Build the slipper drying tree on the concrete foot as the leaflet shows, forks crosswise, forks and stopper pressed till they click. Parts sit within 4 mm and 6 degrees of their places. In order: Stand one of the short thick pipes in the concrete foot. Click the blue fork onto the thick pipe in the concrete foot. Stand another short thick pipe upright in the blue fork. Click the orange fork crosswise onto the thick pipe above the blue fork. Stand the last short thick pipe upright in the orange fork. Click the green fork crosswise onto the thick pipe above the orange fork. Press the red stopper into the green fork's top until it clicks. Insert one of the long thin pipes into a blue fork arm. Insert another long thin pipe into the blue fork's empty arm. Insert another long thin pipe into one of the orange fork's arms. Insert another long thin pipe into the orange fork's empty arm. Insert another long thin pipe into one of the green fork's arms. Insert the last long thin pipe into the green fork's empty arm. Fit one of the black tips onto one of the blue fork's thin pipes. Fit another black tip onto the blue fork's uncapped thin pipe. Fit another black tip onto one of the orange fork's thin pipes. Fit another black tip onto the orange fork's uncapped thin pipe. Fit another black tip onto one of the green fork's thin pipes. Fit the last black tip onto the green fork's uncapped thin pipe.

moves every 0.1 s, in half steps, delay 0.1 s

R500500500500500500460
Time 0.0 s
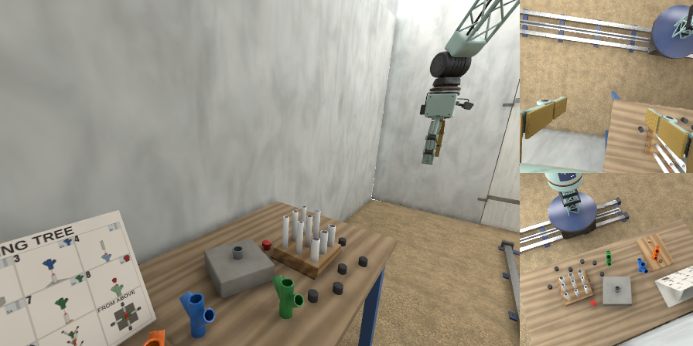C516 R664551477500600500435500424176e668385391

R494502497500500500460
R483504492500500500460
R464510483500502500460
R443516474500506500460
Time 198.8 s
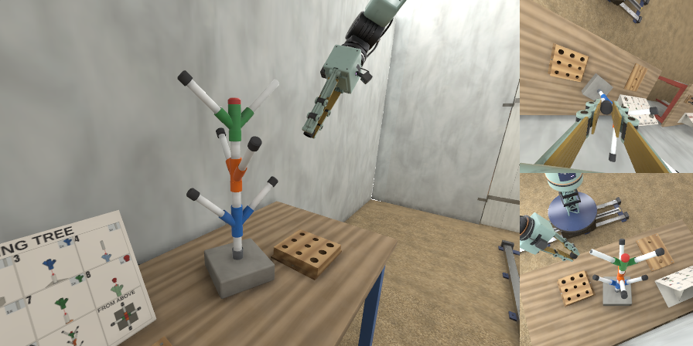C516 R538512437450583474462452421028e623376371

R458394515487502521500
R456394512489502521500
R454398510489502519500
R453412508492502517500
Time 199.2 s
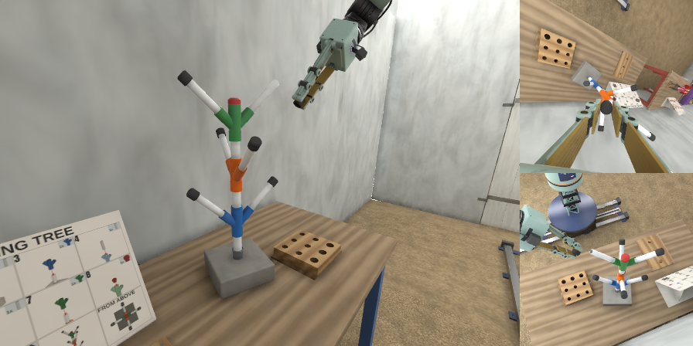C516 R530490440440574470466443425028e625374370

R453432506492500513500
R460458499
R466480496
R476496495
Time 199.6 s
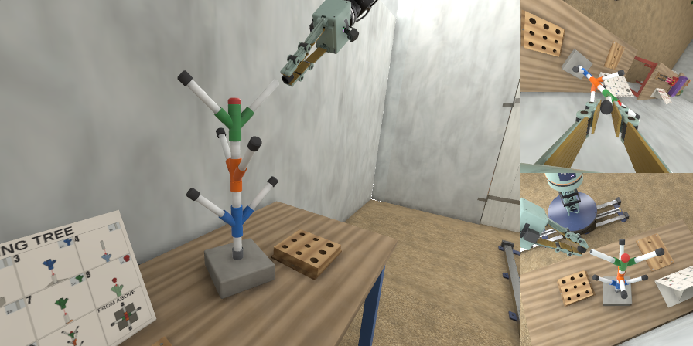C516 R521478440437570467470438427028e623375370

R486502498
hold
hold
hold
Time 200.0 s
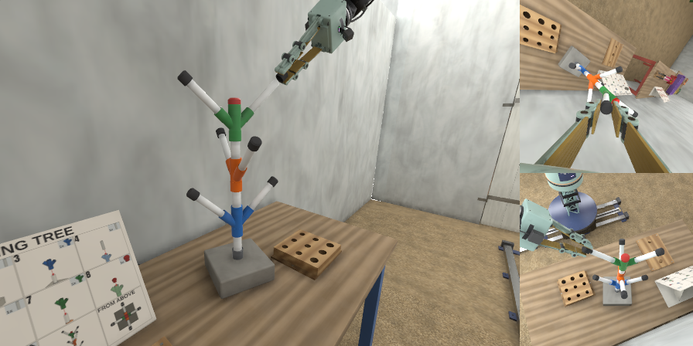C516 R519478440435569467470437428028e622375370

R496504497
R491510495
R489514494
R489514494
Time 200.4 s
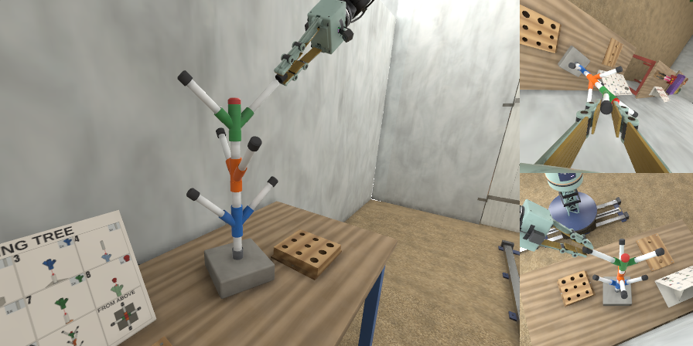C516 R517479439436569467470437428028e621376370

R485516492500502502500
R481520489
R483518492
R489512494
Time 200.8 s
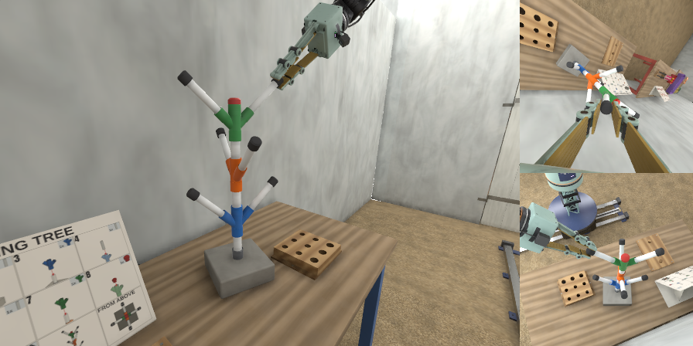C516 R514483438435568467471437428028e619377370

hold
hold
hold
R498502500500500500524
hold
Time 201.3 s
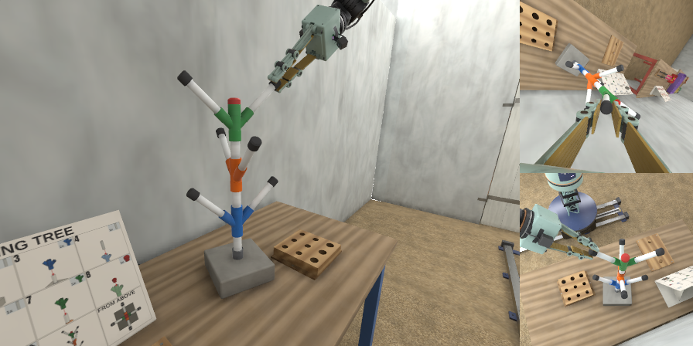C516 R513483437435568467470437428028e619377370

hold
R500502498
hold
hold
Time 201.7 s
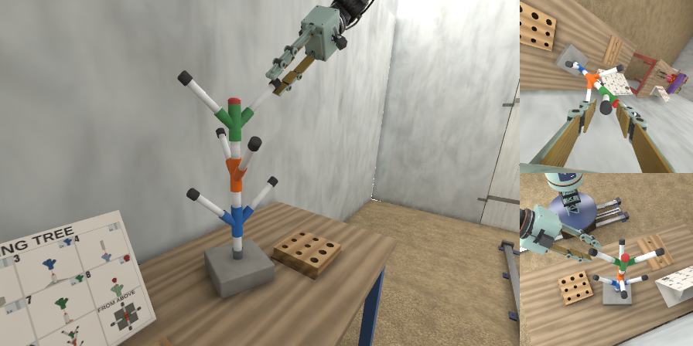C516 R513484437435568467470437428052e619377370

hold
hold
R505494505
R513486508
R526470516
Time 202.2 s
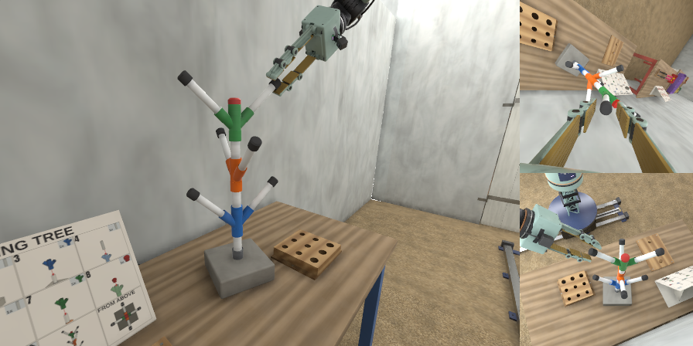C516 R514483438435568467470437428052e620376370

R537456523500498500540
R548442533500498500540
R555432539500500500540
R557430540500500500540
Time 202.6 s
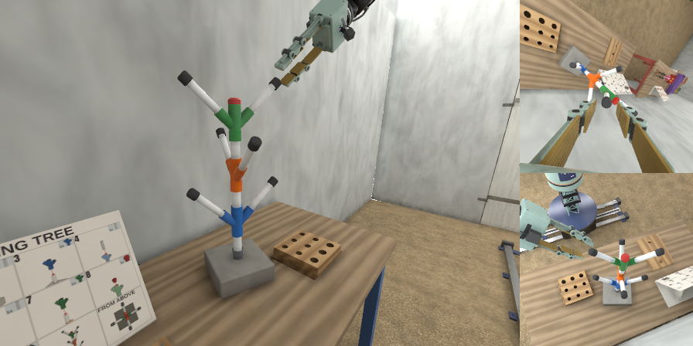C516 R522473443435569467471438428057e626374370

R554436537500500500540
R542448534498498500532
R533460526
R522474519
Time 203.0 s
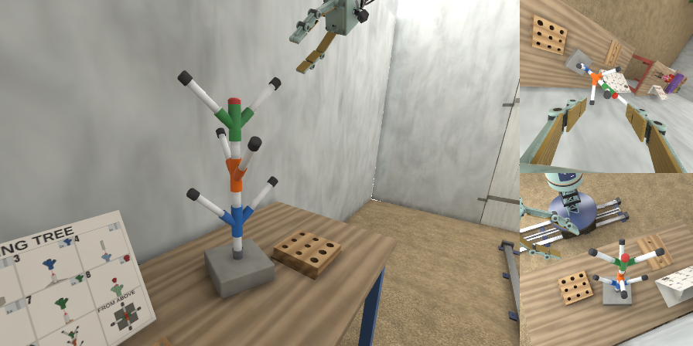C516 R533460450435569467470438428110e631373372

R513484510
hold
hold
hold
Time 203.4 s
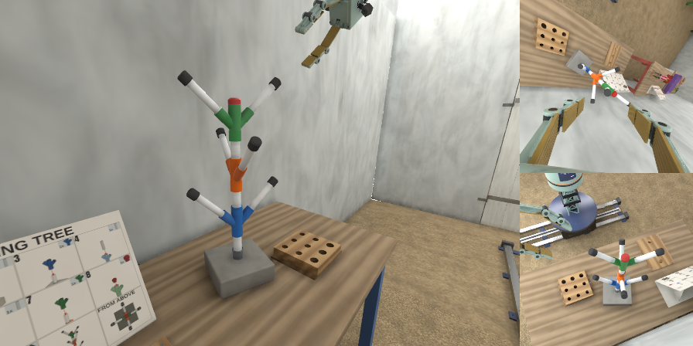C516 R535457452435569467471437428110e632374373

R500500500
hold
hold
hold
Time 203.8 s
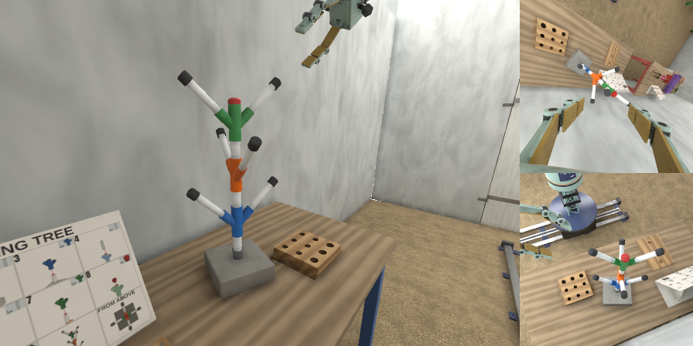C516 R535457452435569467471437428110e632374373

hold
hold
hold
hold
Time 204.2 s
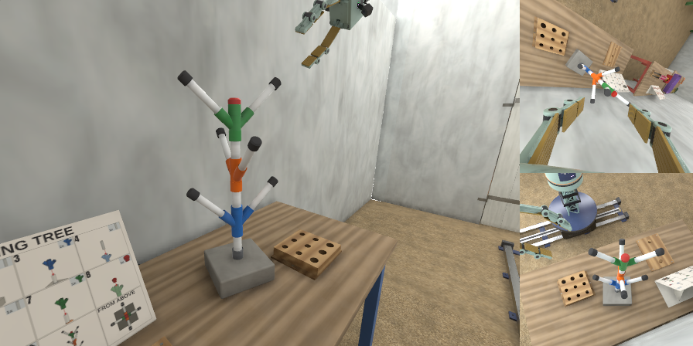C516 R535457452435569467471437428110e632374373

done
